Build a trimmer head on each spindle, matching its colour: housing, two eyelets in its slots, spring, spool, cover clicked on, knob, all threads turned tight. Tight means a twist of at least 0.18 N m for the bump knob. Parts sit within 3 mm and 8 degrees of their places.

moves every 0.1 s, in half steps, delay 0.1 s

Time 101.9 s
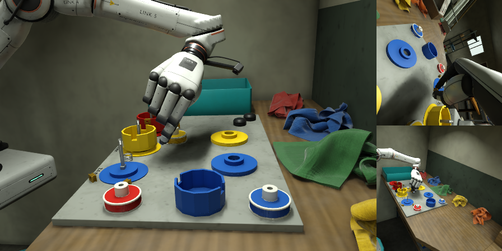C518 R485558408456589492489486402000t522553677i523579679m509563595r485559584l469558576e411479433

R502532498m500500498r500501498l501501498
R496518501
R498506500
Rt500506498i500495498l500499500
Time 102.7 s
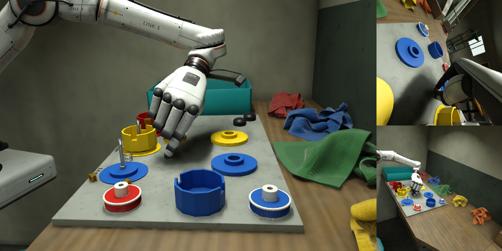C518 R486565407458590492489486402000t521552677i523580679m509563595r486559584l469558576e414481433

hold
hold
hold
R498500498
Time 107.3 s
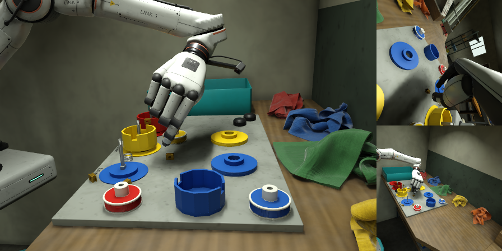C518 R486557407457590494490489401005t522547677i522586678m509561606r486557594l470556584e412479433

R499500494516498498500
R499500494512498498500
R499498496
hold
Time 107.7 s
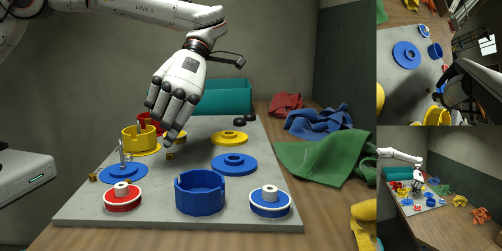C518 R487557406458591503492500400005t522547677i522586678m509561606r486557594l470556584e410477430

hold
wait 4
R498504500
R498510500502500500500
R498518500
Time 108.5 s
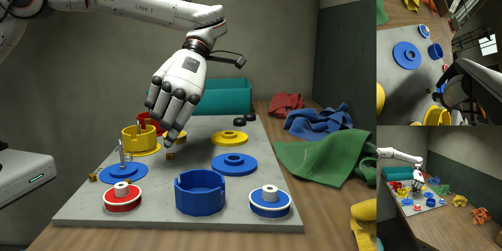C518 R487558406458591503492500400005t522547677i522586678m509561606r486557594l470556584e411477430

R498522498
R498524498
R498522498
R498518498
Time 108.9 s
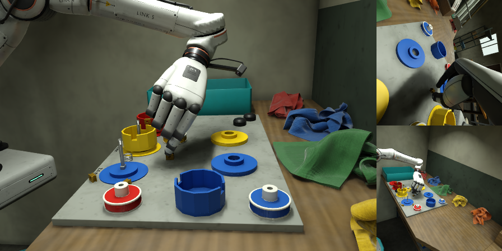C518 R487562406458591504492500400005t522547677i522586678m509561606r486557594l470556584e411478430

R498512500t500503500i500499501
R498506500t499506500i500497501
R498502498500498498500i500496500
Rt500505500i501493500
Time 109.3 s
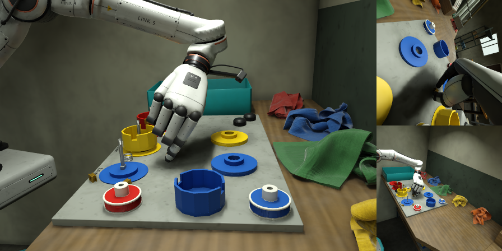C518 R487566406458591504492500400003t522549677i522585679m509561606r486557594l470556584e412479430

R498500500500502500500t500505500i501493500
Rt500505500i501493500
R496500501t500502499i501494498
Rt501506497i502491496m500500497r500500497l500500498
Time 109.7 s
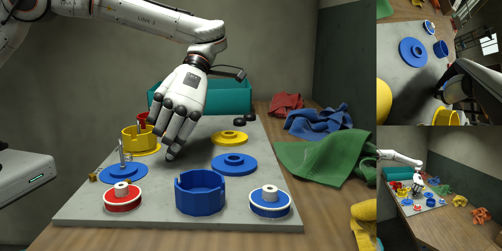C518 R487565406458591503491500400000t521554677i522582680m509561606r486557594l470556584e412479430

Rt501507497m500499495r500500496l501500496
Rt501509498i501491498r500500496
Rt501508498m500500495r500500496l501501496
R498498500m500500495r499500496l500501496
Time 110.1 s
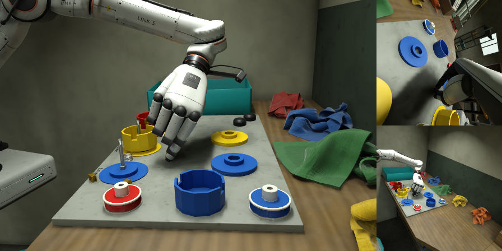C518 R487566406458591503491500400000t521554677i523580679m509561601r486557590l470556581e412479430

R498486498
R496472499t501507498i501493497m500500496r500501496l500501497
R488452502499500496500t501505499i501495498m500501497
R477440508497502492500m500501499r500502498l500501499
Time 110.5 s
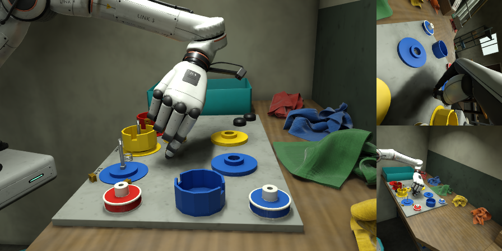C518 R487563406458591504491500400000t521554677i523580679m509561596r486557586l470557577e411478430

R466442513496504488500r499501500l500500501
R458456517494504489500t501507498m500500501r499501501
R450466518492506487500
R446474520492506485500
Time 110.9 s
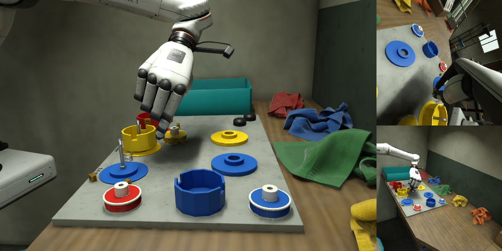C518 R479551410467594501489497401000t521553677i523580679m509562595r486559585l469558577e397466431

R439482524491506483500
R435490524491508483500m500500501
R446496520492506487500
R464502514495504493500r500500501l501499501
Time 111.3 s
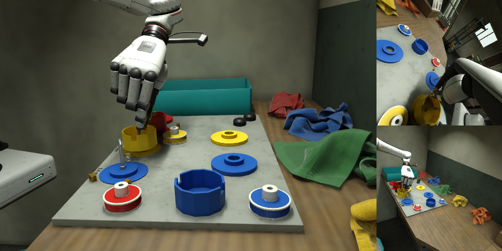C518 R467549415480598496483493402000t522554677i523581679m509562596r486559585l469558577e382458432

R481504505497502496500i501494498
R492504501
hold
R498500498500502502500t500506498
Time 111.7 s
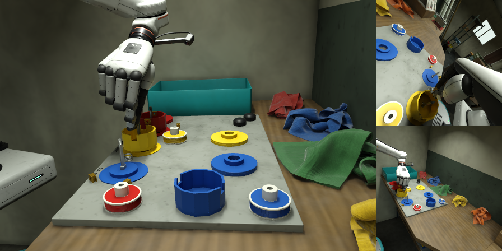C518 R464549416483598494482491402000t522554677i523581679m509562596r486558586l469557578e380457432

hold
hold
hold
hold
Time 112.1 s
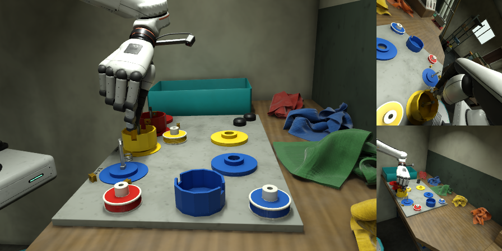C518 R464550416482598495481491402000t521554677i523580679m509562596r486558586l469557578e381458432

hold
R500500498
R500504498
R498506498
R496506499
R498506498
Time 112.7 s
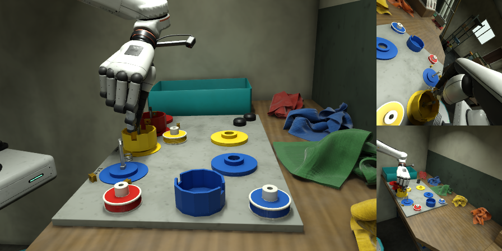C518 R464551416482598494481491402000t521554677i523580679m509562596r486558586l469557578e381458432

R498506500
R498506500
R498504498
hold
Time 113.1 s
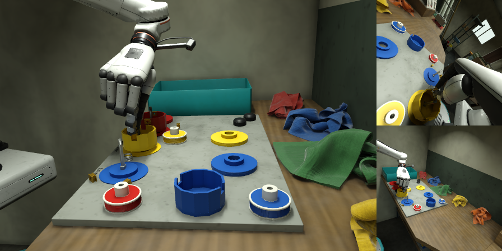C518 R464552416482598494481491402000t521554677i523580679m509562596r486558586l469557578e382458432

R496500499
hold
R496500499501500504500
R500500498502500514500
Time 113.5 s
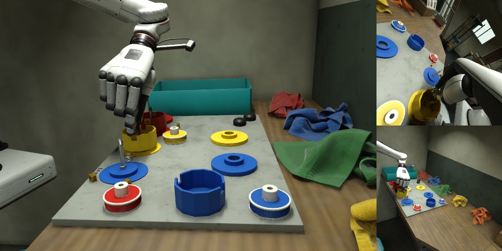C518 R464553416482598495481491402000t521554677i523580679m509562596r486558586l469557578e381458432

R506502497504500524500
R510504498504500526500
R510506498504500526500
R508506497503500520500
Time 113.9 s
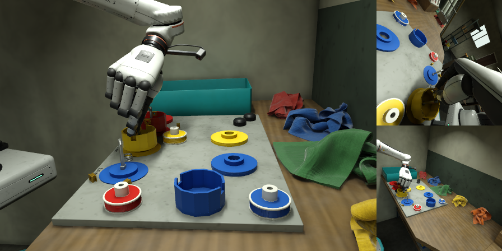C518 R465553416466594497483490402000t521554677i523580679m509562596r486558586l469557578e390462433

R504504497502500512500t502507498
R500500498501500506500i500495499r500500499
Rt501506499
hold
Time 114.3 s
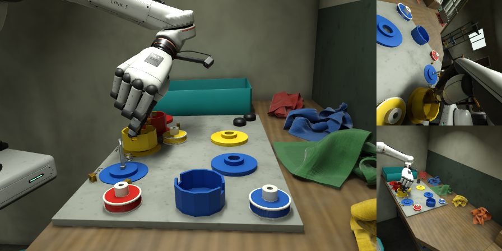C518 R465554416458591498483490402000t522554677i522581679m509562596r486558586l470557578e396466433

Ri501494498
hold
hold
R498500498
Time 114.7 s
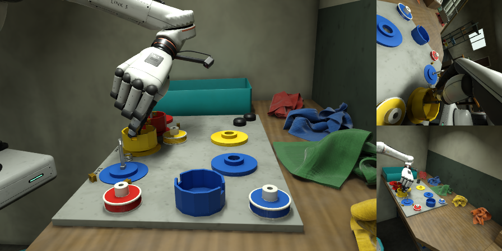C518 R465554416458591498483490402000t522554677i523581679m509562596r486558586l470557578e396466433

R498504498
R498506498
R498508500
R498506500
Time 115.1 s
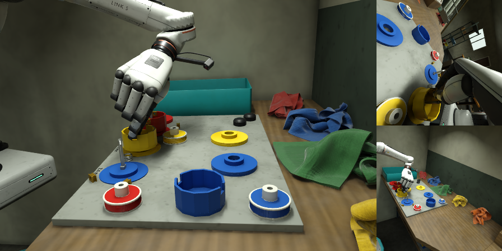C518 R465555416458591498483490402000t522554677i523581679m509562596r486558586l470557578e397466433

R498504498
R498500498
hold
hold
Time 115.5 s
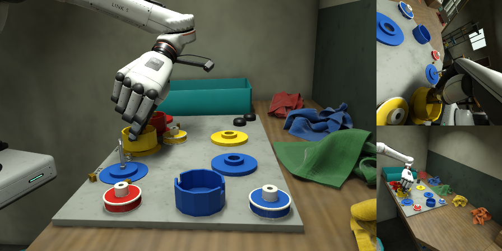C518 R465556416458591498483490402000t522554677i523581679m509562596r486558586l470557578e397466433

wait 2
Rt500503499i500497499
R498498500500498500500t501500500i500499500
Rt500499500i500501500
Rt500498500i500502500
R498496498t500498500i500502500
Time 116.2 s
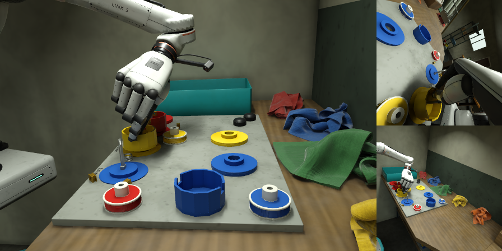C518 R465556416458591498484490402000t522552678i523582679m509562596r486558586l470557578e397466434

Rt500497500i500503500
R498498498t500495500i499505500m500500503r500500503l500500502
Rt500496499i500503499m500499505
Rm499500507r500501504l500500504
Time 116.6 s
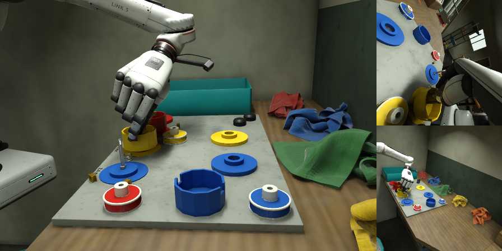C518 R465556416458591498484490402004t522548677i522586679m509562599r486558588l469557579e397466433

Rm499499504r500500503
R496496501t499499500i499500500m500500503r500500503
R496484501m500500502r500500502l501500502
R496470499500498498500r500499502
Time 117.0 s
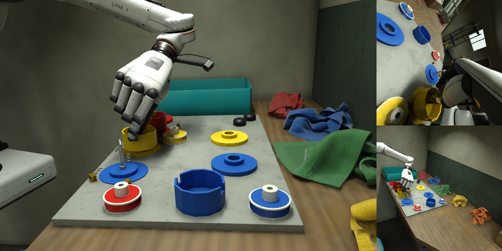C518 R465556416458590498484490402005t523547677i522586678m509561604r486558591l469557582e397466433

R493456493500484498500r500499502l501499502
R488448488500466500500t498500500
R483456480500444500500t499500500
R478470475500424500500
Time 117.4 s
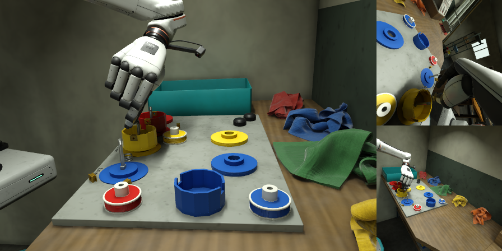C518 R464546413459591490502490401005t521547677i522586678m509562605r486557593l470556584e390462433

R474480474502416500500t501500500
R474488474502418500500
R474492474500422498500
R474496474502422498500
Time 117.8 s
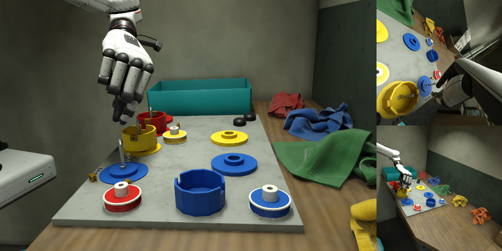C518 R460543407471590469560492420005t521547677i522586678m509562605r486557593l470556584e364452428

R473498472502424498500
R473500472502428498500
R474502474502432500500
R478504475502438500500
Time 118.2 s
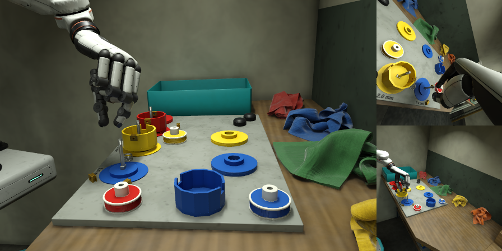C518 R455543401491590458593492464005t521547677i522586678m509562605r486557593l470556584e335452422

R480504477502446500500
R485502480502458498500
R489500483502466498500
R492502485502472500500
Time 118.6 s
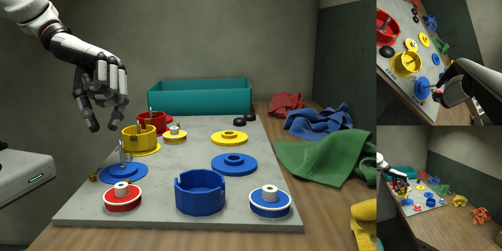C518 R453544396509590458600493504005t521547677i522586678m509562605r486557593l470556584e316456428

R492502487502476500500
R492502489502480500500
R493502491502482500500
R495504491502482500500
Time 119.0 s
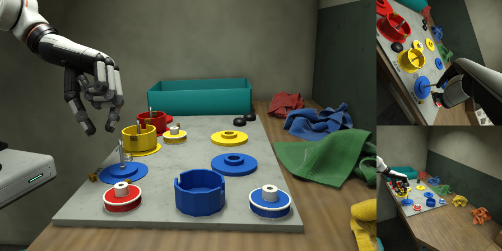C518 R451544394515590460598493521005t521547677i522586678m509562605r486557593l470556584e314457433

R495504491500482500500
R493504491500480500500
R493504491500478502500
R492504487500476502500
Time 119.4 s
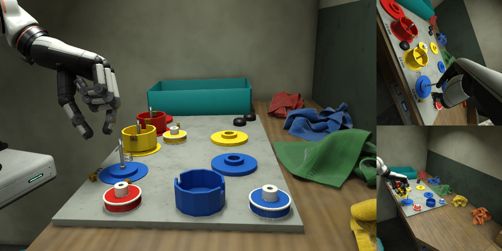C518 R450545392520590462594493533005t521547677i522586678m509562605r486557593l470556584e315457436

R492506487500474500500
R492510485502468500500
R489512483500464502500
R489516479500458502500
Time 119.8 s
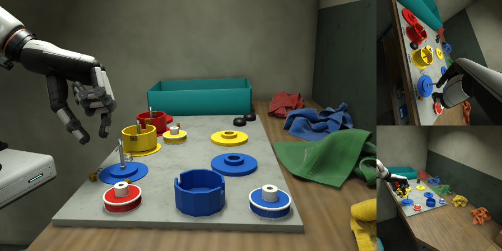C518 R449547390528590467585493553005t521547677i522586678m509562605r486557593l470556584e321456439

R486520478500454500500
R486526478500456500500
R489530479500460502500
R492532485501472504500
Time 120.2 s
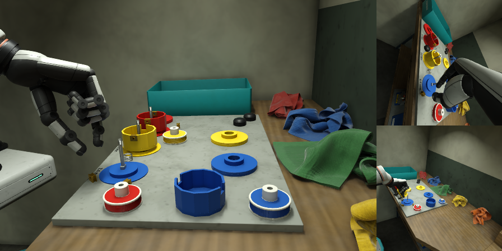C518 R446552386538590479560493580005t521547677i522586678m509562605r486557593l470556584e337452434

R495530491501484504500
R495520497
R498510498498498502500
hold
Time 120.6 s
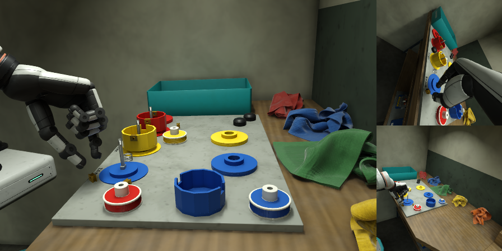C518 R446557385539590482554494584005t521547677i522586678m509562605r486557593l470556584e342451430

hold
hold
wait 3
R500504500
R500510500500498500500
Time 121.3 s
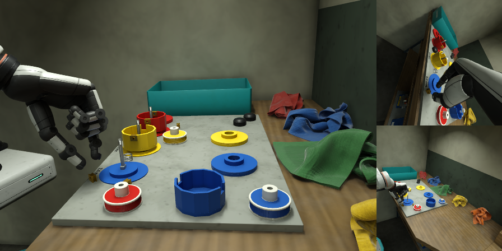C518 R446557385538590481554495584005t521547677i522586678m509562605r486557593l470556584e342451430

R500518500502496500500
R500524500
R500526500
R498524500
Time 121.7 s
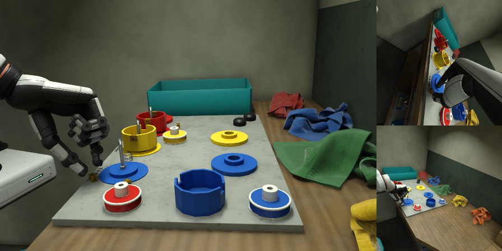C518 R446562385538591483553494585005t521547677i522586678m509562605r486557593l470556584e345451427

R498518500
R498514500t500503500i500498500
R500506500t500505500i501495500
R500502500500498498500t500505500
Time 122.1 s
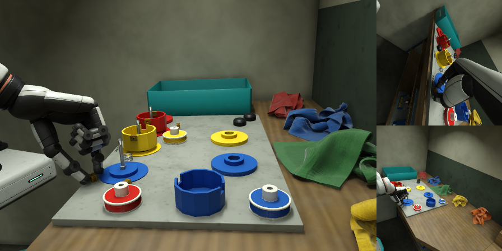C518 R446565385538591483553494585003t522548677i522585678m509562605r486557593l470556584e346451425

Rt500505500i501495500
R498500500500500500500t500505500i500495500
Rt500501499i500498499
Rt501504498i501495498m500500498r500500498l500500498
